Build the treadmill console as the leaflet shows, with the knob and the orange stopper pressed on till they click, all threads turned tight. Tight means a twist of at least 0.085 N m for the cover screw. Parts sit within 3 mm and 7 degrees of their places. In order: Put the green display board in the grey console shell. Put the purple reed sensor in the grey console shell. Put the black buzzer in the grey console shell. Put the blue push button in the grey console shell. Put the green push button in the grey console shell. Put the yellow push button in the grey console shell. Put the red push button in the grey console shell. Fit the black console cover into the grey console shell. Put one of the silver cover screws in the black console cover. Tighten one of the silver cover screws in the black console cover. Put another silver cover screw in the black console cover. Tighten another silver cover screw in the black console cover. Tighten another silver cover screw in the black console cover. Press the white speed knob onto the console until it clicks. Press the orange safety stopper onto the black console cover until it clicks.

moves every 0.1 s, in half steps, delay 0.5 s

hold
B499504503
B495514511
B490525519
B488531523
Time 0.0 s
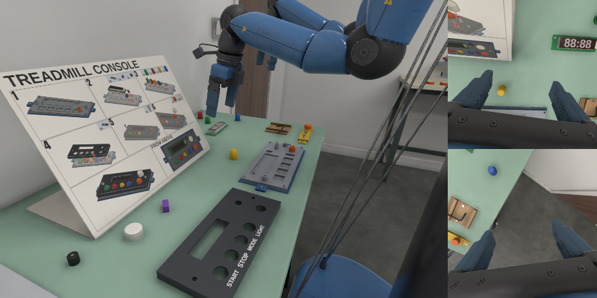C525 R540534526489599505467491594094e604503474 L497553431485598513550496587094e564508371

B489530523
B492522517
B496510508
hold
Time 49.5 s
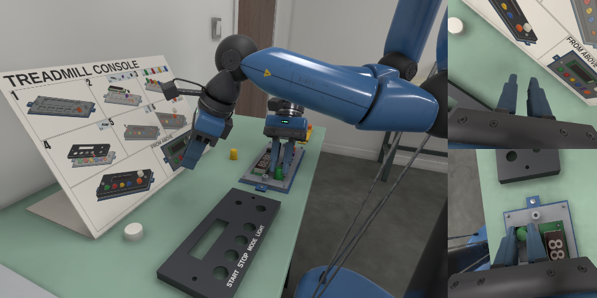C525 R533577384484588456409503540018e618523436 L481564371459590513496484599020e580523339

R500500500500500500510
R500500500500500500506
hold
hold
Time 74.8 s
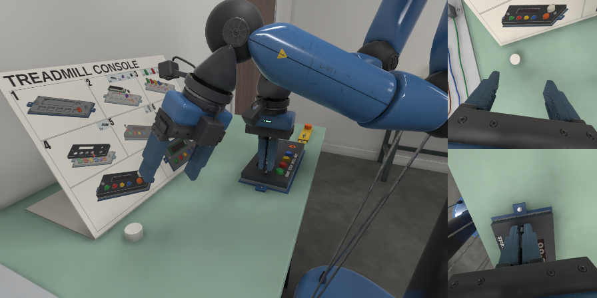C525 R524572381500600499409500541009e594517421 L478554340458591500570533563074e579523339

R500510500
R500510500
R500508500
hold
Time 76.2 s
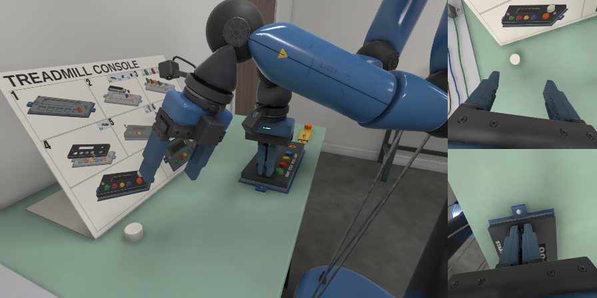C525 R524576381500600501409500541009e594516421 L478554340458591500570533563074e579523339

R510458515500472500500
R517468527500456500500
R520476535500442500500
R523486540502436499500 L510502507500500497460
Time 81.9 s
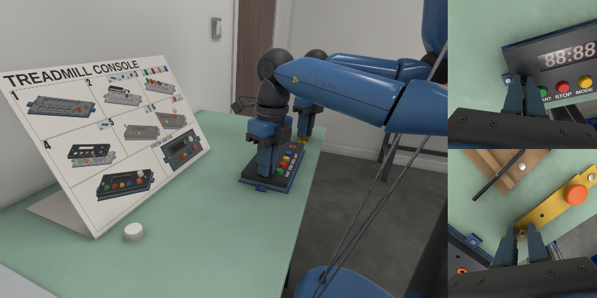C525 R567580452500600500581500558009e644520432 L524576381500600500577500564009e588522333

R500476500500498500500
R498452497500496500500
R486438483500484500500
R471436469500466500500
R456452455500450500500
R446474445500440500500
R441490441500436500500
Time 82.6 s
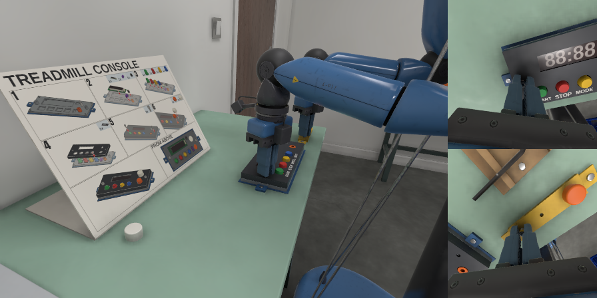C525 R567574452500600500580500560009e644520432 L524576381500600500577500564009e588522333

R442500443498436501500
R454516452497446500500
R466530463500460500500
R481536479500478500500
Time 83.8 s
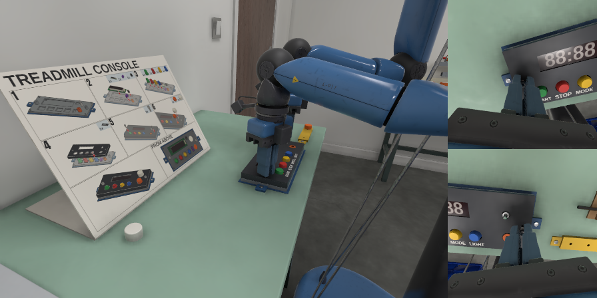C525 R547572431500600500514500599009e626523438 L524576381500600500577500564009e588522333

R500510500
R500510500
R500508500
R500506500
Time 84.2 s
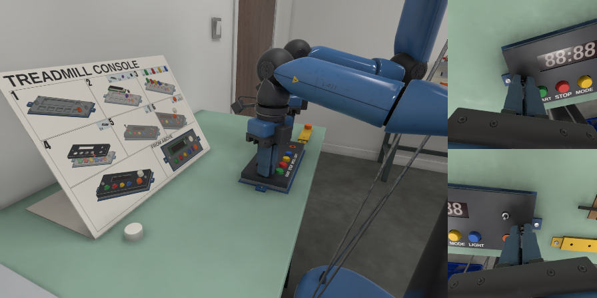C525 R547574431500600500514500599009e626523438 L524576381500600500577500564009e588522333

hold
hold
R500502500 L500500500
R500502500500508500500 L500502500500508500500
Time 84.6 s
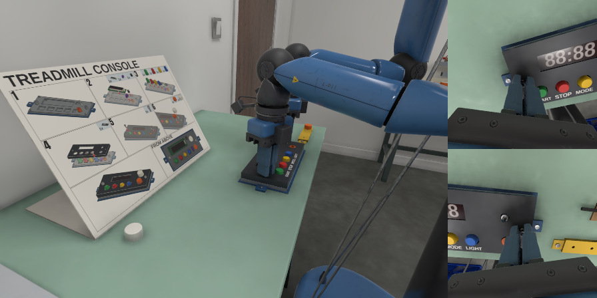C525 R547575431501600501514499599009e626523438 L524576381500600500577500564009e588522333

R500504500500546500500 L500502500500546500500
R500504500501588502500 L500502500500588500500
R500504500501606502500 L500502500500606500500
R500504500500610500500 L500502500500610500500
R500504500500612500500 L500502500500610500500
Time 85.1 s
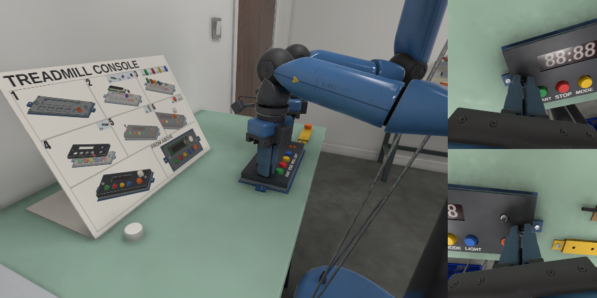C525 R547576431501600500516500599009e626523438 L524576381500600500579500562009e588522333

R500504500500612500500 L500502500500610500500
R500504500500612500500 L500502500500612500500
R500502500500610500500 L500502500500610500500
R500502500501610502500 L500502500500610500500
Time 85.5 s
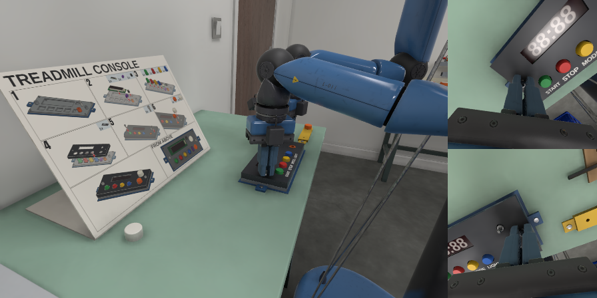C525 R547576431500600500584500555009e626523438 L524576381500600500599500483009e588522333

R500502500501612502500 L500502500500610500500
R500502500498612501500 L500502500500610500500
R500502500498612501500 L500502500500610500500
R500502500500610500500 L500502500500610500500
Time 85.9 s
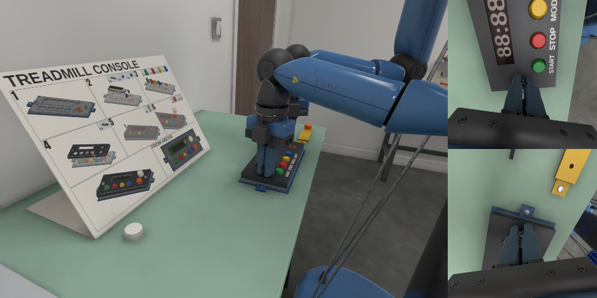C525 R547576431501600500599500485009e626523438 L524576381500600500562500422009e588522333

R500502500500610500500 L500502500500612500500
R500502500500612500500 L500502500500610500500
R500502500500612500500 L500502500500610500500
R500502500500610500500 L500502500500610500500
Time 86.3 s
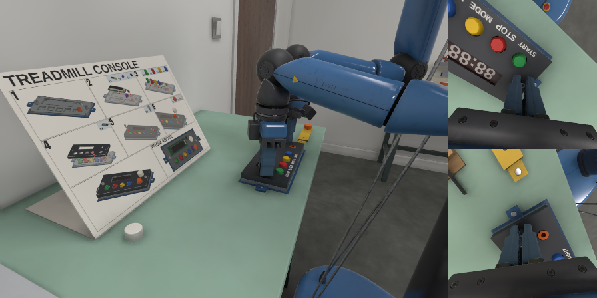C525 R547576431500600500555500417009e626523438 L524576381500600500484500401009e588522333

R500502500500612500500 L500502500500610500500
R500502500500612500500 L500502500500610500500
R500502500500610500500 L500502500500610500500
R500502500500610500500 L500502500500610500500
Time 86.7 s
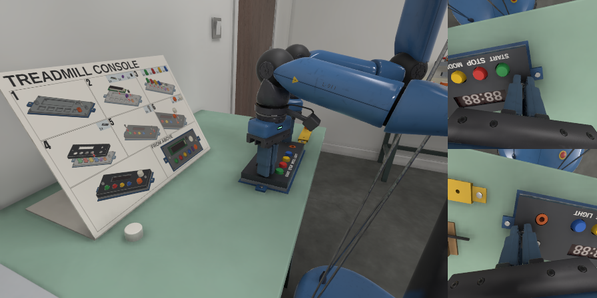C525 R547576431500600500475500403009e626523438 L524576381500600500416500445009e587522333

R500502500500612500500 L500502500500610500500
R500502500500612500500 L500502500500610500500
R500502500500612500500 L500502500500610500500
R500502500500612500500 L500502500500610500500
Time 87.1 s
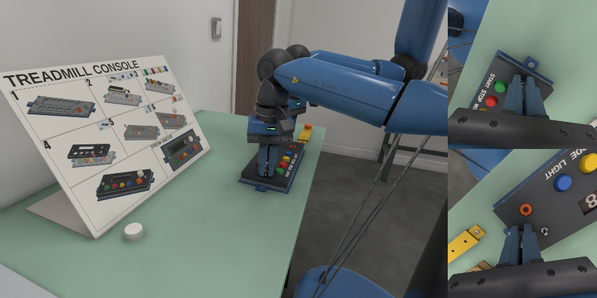C525 R547576431500600500412500453009e626523438 L524576381500600500403500525009e587522333

R500502500500612500500 L500502500500612500500
R500502500500610500500 L500502500500610500500
R500502500500602500500 L500502500500602500500
R500502500500564500500 L500502500500564500500
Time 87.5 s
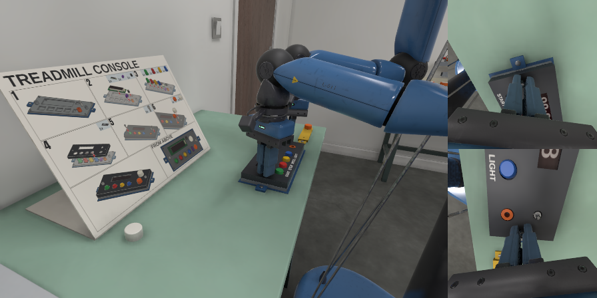C525 R547576431500600500410500543009e626523438 L524576381500600500463500593009e587522333

R500502500500524500500
L500502500500504500500
hold
hold
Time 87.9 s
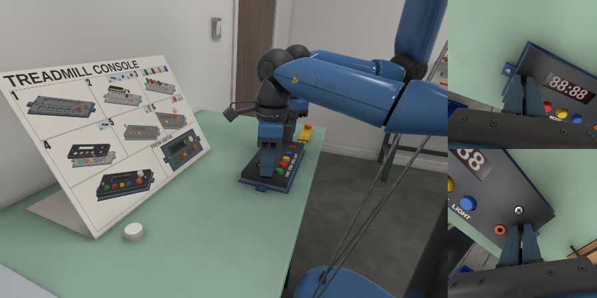C525 R547576431500600500459500591009e626523438 L524576381500600500532500595009e587522333

R500502500500502500510 L500502500500500500510
R500502500500496500506 L500500500500492500506
R500502500500456500500 L500500500500454500500
R500502500500412500500 L500500500500412500500
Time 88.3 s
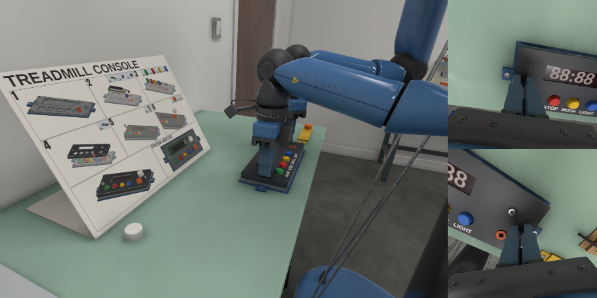C525 R547576431500600500469500595009e626523438 L524576381500600500542500591009e587522333

R500502500500394500500 L500500500500394500500
R500500500500390500500 L500500500500392500500
R500498500500390500500 L500500500500390500500
R500498500500390500500 L500500500500390500500
R500500500500390500500 L500500500500390500500
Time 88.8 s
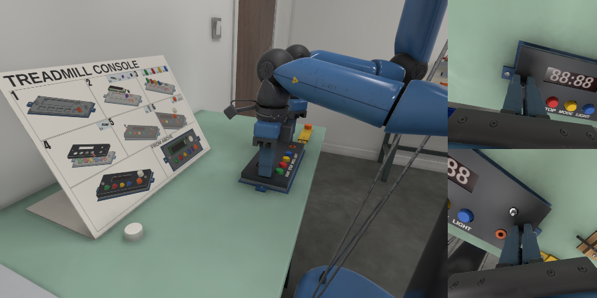C525 R547576431500600500448500586014e626523438 L524576381500600500520500598015e588522333

R500500500500390500500 L500500500500390500500
R500500500500390500500 L500498500500390500500
R500498500500390500500 L500498500500390500500
R502498499500390500500 L500500500500390500500
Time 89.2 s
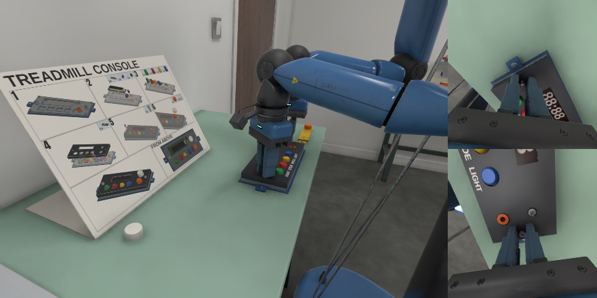C525 R547576431500600500400500509015e626523438 L524576381500600500433500574015e588522333

R502500499500390500500 L500500500500390500500
R500500500502390499500 L500500500500390500500
R500500500502392499500 L500500500500390500500
R500500500500392500500 L500500500500390500500
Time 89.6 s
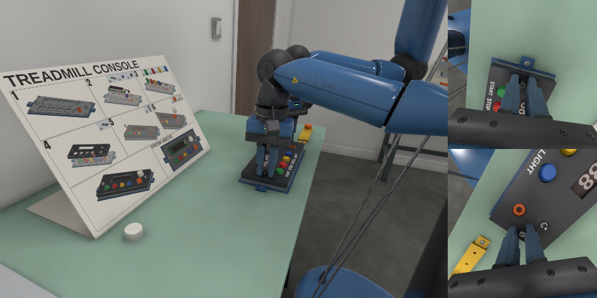C525 R547576431500600500420500440015e626523438 L524576381500600500401500511015e588522333

R501500502500390500500 L500498500500390500500
R501500502500390500500 L500498500500390500500
R500500500500390500500 L501500502500390500500
R500498500500390500500 L502500499500390500500
